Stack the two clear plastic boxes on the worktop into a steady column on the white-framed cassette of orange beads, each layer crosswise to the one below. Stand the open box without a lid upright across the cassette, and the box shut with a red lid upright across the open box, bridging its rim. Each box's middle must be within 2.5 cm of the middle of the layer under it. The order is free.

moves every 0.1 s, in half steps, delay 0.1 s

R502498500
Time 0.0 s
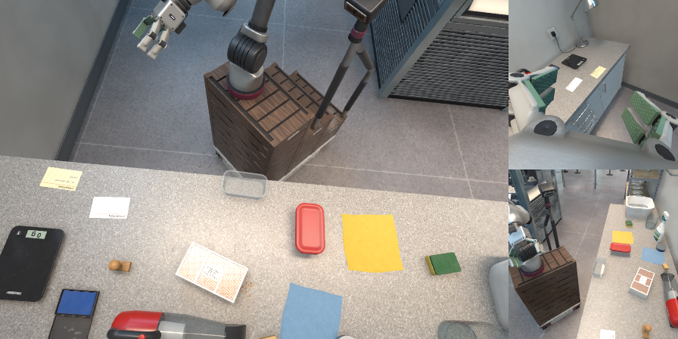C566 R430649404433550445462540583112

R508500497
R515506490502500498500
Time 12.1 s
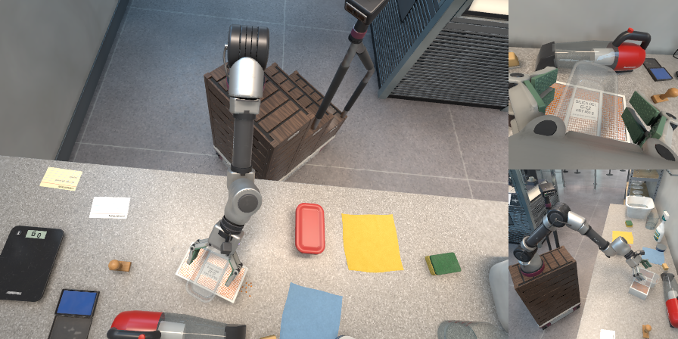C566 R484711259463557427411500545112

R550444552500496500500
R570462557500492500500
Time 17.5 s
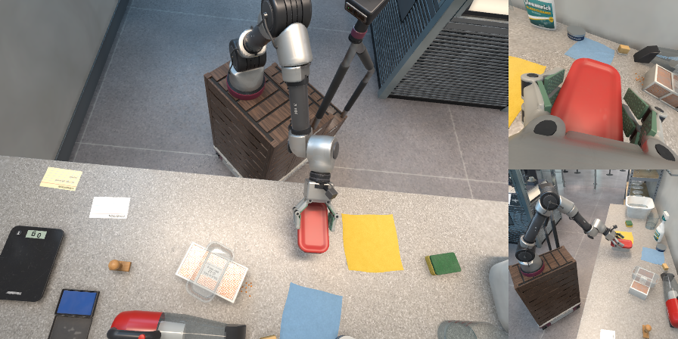C566 R563715294496555416400500504097

R477440493506492501500
R461426485510486501500
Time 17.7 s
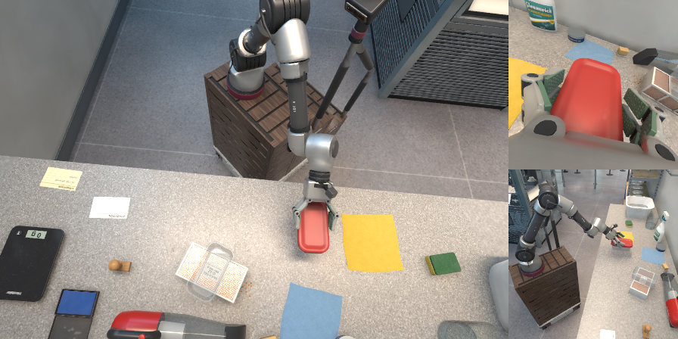C566 R562711293498556417400500502097

R442422477512478501500
R429428471514474502500
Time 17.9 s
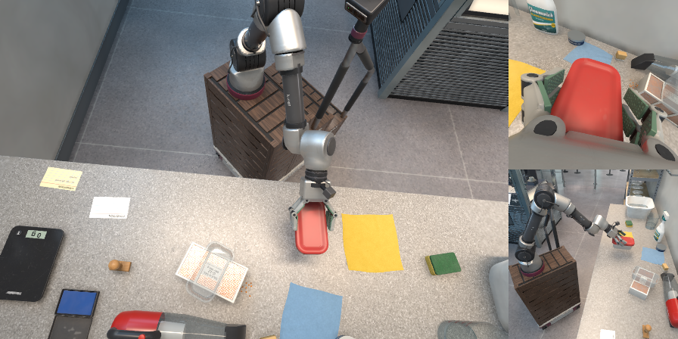C566 R557703291502559419400499496097

R417440468512470503500
R415452466510466501500
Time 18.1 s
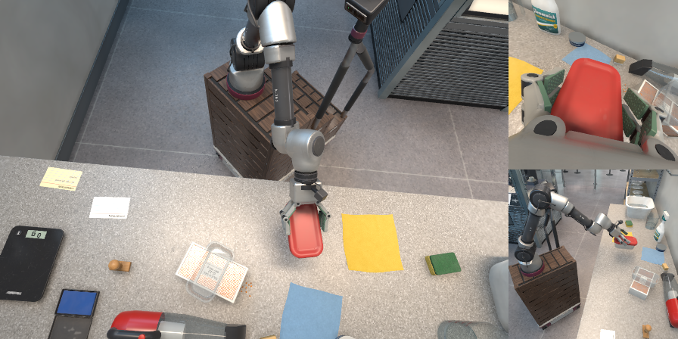C566 R550696288510563423401499486097

R410462463506464501500
R412470463502462500500
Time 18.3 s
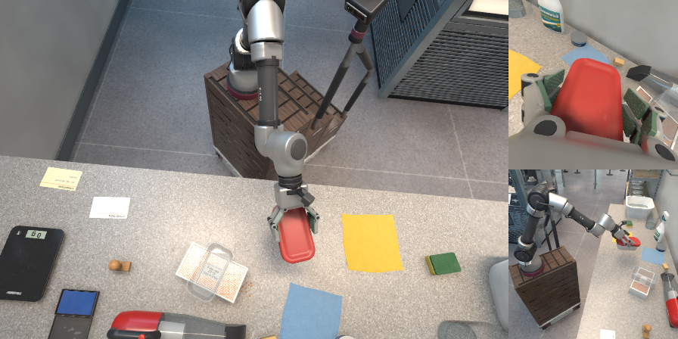C566 R540692284519566427404499473097

R414478463500462498500
R414484463498464498500
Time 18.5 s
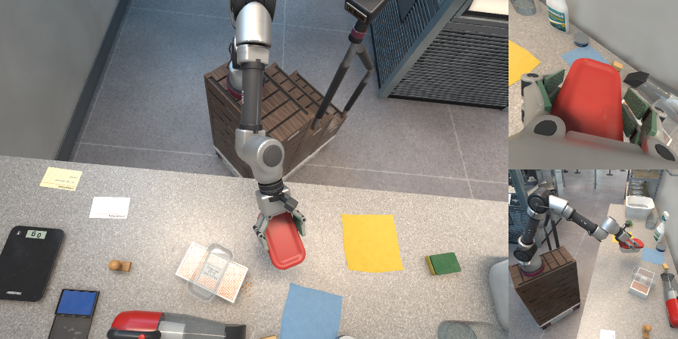C566 R531690279529566431408499460097

R414490463495464495500
R415492466493464495500
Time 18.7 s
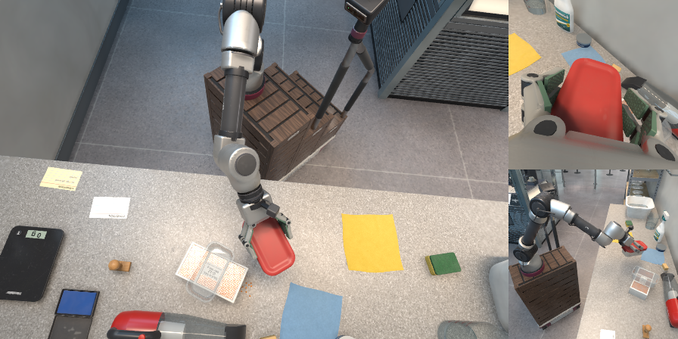C566 R522689275539566436414500448097

R417494466493464493500
R420496464493466493500
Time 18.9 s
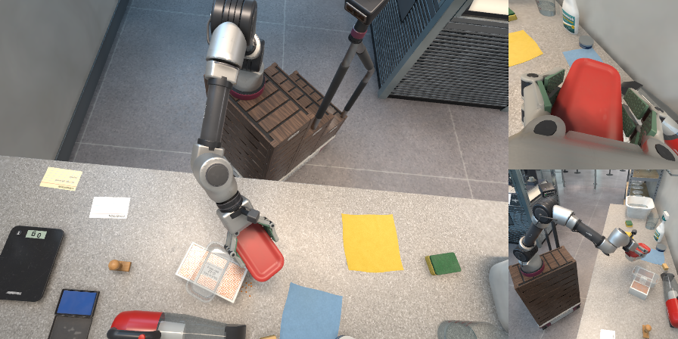C566 R513688271549563440422501437097

R418500464493466491500
R419500466493468491500
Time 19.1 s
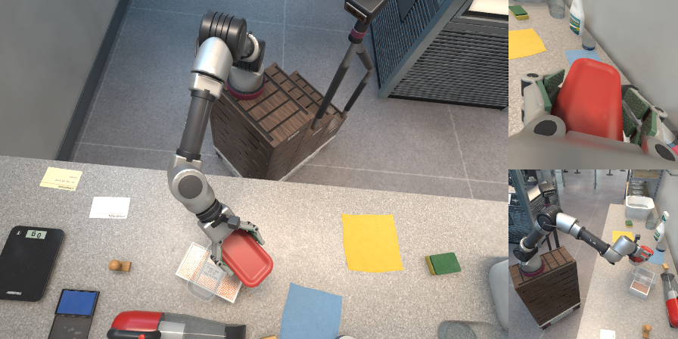C566 R505689267558560445431501428097

R423506471493472493500
R433508474493476495500
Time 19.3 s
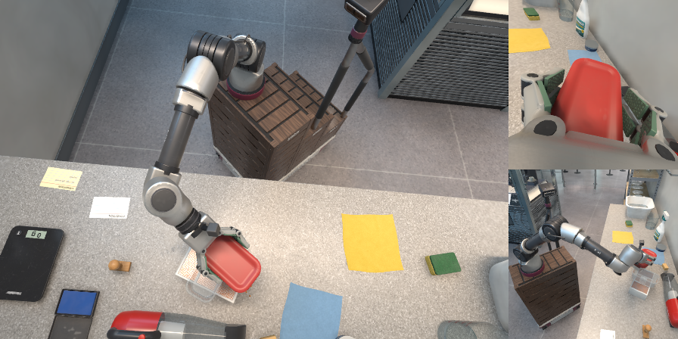C566 R496689263566558451439502420097

R446514481492482497500
R461518487494488497500
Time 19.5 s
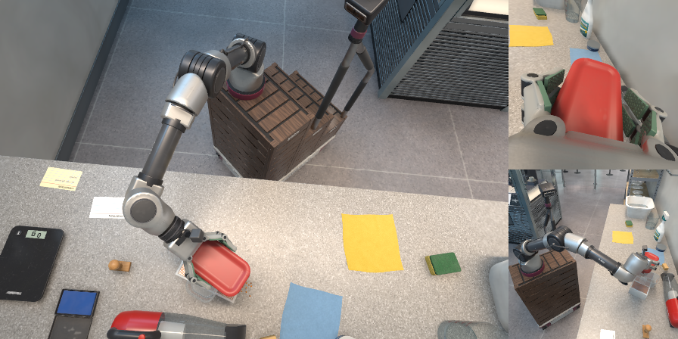C566 R489691261570556456446500416097

R479518493498492498500
R488518497500494500500
